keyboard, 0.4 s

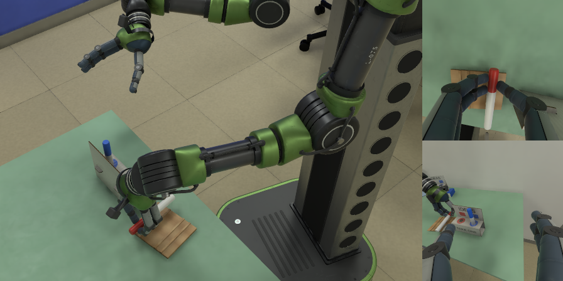R -243 848 998, -49 35 -79, -86 -3 52, 126, tips 0 -75 145, 12 74 147, -12 74 147. L -155 1001 679, -3 100 -2, -77 -1 64, 11, tips 0 14 144, 12 -14 146, -12 -14 146. Base. Camera 1047, 0 73 68, 100 0 0

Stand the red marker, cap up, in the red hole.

R> x1 L> d7 r42 w7 k10 e6 j10 x11 thumb 0 -1 0 index 0 1 -1 middle 0 1 0
